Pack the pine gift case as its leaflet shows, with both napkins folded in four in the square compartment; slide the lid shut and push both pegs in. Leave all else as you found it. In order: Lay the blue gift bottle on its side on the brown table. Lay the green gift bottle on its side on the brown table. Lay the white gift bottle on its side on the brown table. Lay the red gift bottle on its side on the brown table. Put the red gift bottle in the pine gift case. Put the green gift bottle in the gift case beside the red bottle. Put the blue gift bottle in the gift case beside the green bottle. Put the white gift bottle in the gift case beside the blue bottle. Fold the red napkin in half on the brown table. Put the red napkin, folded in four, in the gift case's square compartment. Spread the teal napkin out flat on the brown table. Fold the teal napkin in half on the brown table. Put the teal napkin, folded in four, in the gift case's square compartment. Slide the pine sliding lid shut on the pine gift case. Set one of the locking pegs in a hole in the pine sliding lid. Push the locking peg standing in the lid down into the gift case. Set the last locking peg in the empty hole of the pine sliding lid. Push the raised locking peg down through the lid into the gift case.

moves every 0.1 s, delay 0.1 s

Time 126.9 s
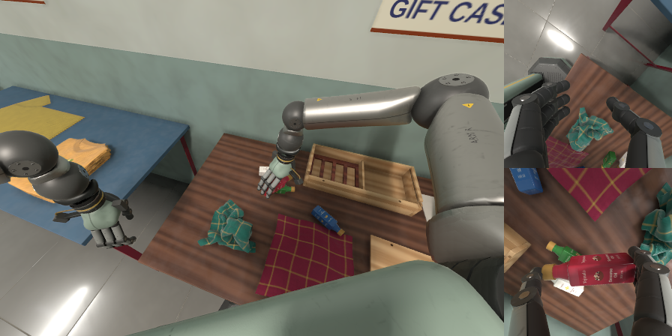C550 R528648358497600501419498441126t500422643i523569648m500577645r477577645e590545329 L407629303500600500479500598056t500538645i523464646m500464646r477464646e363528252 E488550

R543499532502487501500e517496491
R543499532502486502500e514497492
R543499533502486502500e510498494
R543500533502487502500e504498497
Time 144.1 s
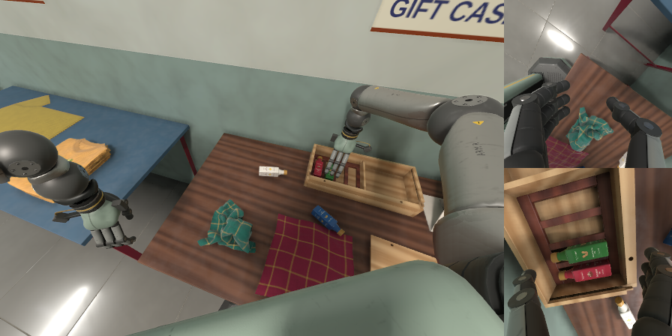C550 R594653390502600498449499414126t500412638i523587639m500586639r477587639e603552322 L407629303499600500479500598056t500538645i523464646m500464646r477464646e363528252 E488550

R490499468500529500500
R490499468500529501500
R490499469500529501500
R491499468500529501500
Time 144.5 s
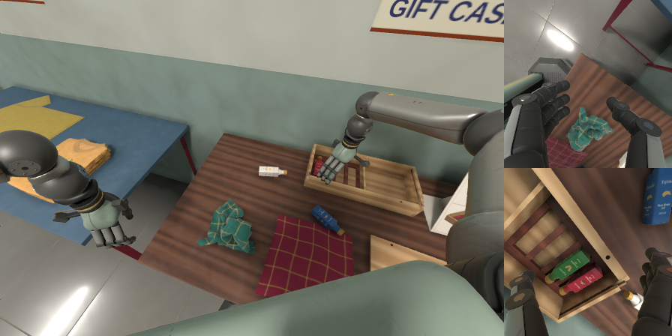C550 R590653377502600498418500443126t500411636i523588638m500587638r477587639e615553314 L407629303499600500479500598056t500538645i523464646m500464646r477464646e363528252 E488550

R491499467500529500500
R491499468500529500500
R490499469500529501500e512499487
R490499468500529501500
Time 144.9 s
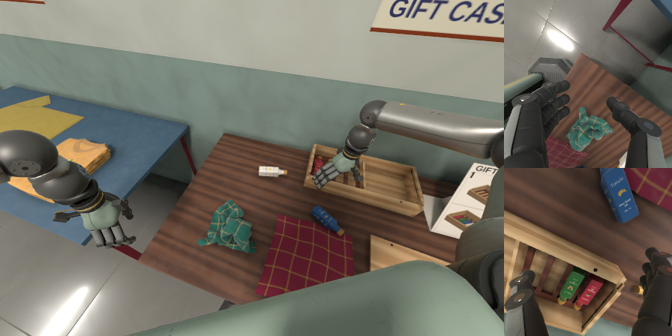C550 R587653363501600499401501483126t500411636i523588638m500587638r477587639e623554305 L407629303499600500479500598056t500538645i523464646m500464646r477464646e363528252 E488550

R490499468500529501500
R490499467499529500500
R491499468499529500500
R490499469500529500500
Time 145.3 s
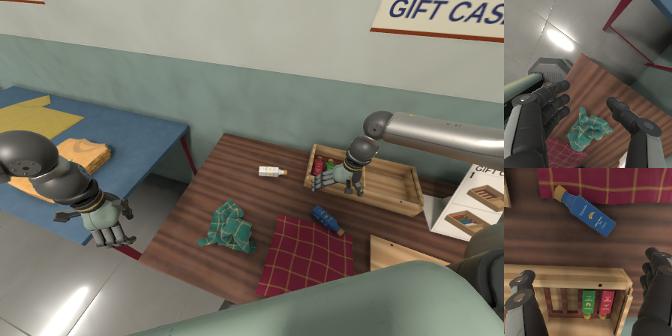C550 R583653350500600499403501526126t500411636i523588638m500587638r477587639e628554299 L407629303499600500479500598056t500538645i523464646m500464646r477464646e363528252 E488550

R490500468500529501500
R491502468500529501500
R492511474500524500500
R494520479500519500500
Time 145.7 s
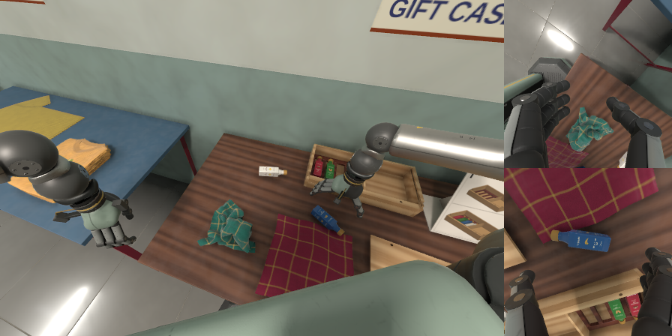C550 R579653337500600500423500564126t500411636i523588638m500587638r477587639e632555293 L407629303499600500479500598056t500538645i523464646m500464646r477464646e363528252 E488550

R496524488500511500500
R499522496
R500513500
R500504499
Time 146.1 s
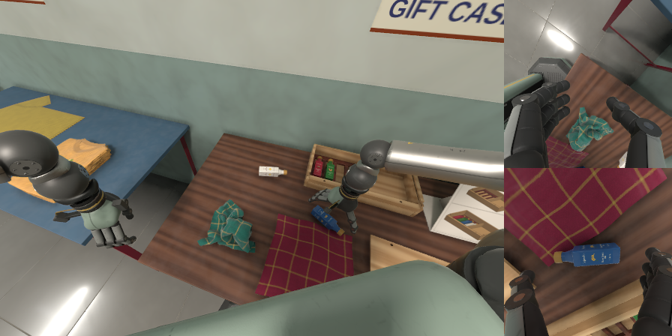C550 R577663331500600500436500577126t500411636i523588638m500587638r477587639e631558293 L407629303499600500479500598056t500538645i523464646m500464646r477464646e363528253 E488550

hold
hold
hold
hold
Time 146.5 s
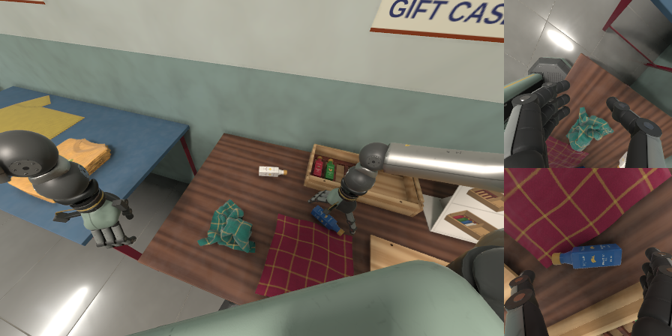C550 R577664331500600500436500577126t500411636i523588638m500587638r477587639e631559293 L407629303499600500479500598056t500538645i523464646m500464646r477464646e363528253 E488550

R500500500
R501500501
hold
hold
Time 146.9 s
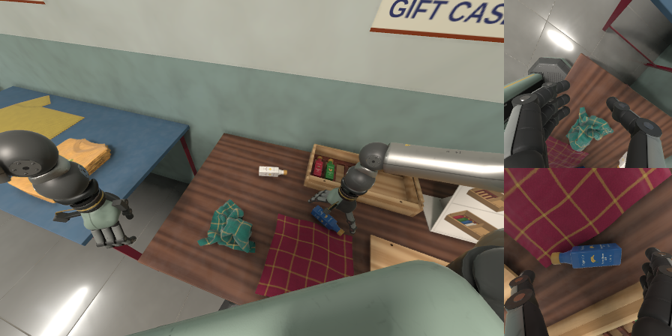C550 R577664332500600500436500577126t500411636i523588638m500587638r477587639e631559293 L407629303499600500479500598056t500538645i523464646m500464646r477464646e363528253 E488550

hold
R501506498
R503513498
R503520498500499500500
R502522498t500502501i500497502m500499501r500497502e496503507
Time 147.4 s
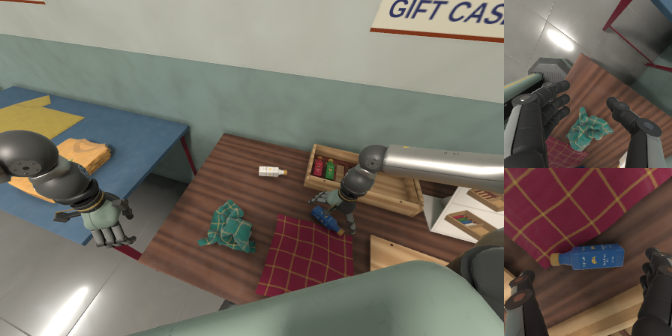C550 R578667331500600500436500577126t500411636i523588638m500587638r477587639e631560293 L407629303499600500479500598056t500538645i523464646m500464646r477464646e363528253 E488550

R501520498t500505503i500494504m500495503r500493504e495505507
R500514499t500509506i500491506m500492506r500490506e497503505
R500507498t500510507i500489507m500489507r500489507e498502503
Rt500510506i500489505m500488505r500490504e499502501
